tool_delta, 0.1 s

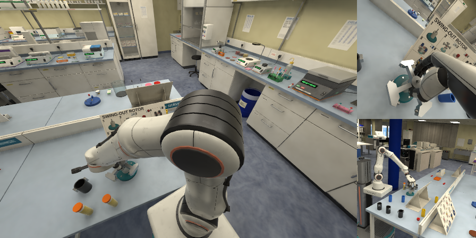R -328 648 331, 2 100 -2, -31 3 95, 43, tips 21 34 177, 32 97 178, 10 98 178, -14 61 80, -31 59 72. Base. Camera 759, 0 68 73, 100 0 0

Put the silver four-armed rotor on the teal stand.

R499499493500500500502t500499500i500502500m500502500r500500500l501500500 B500500500
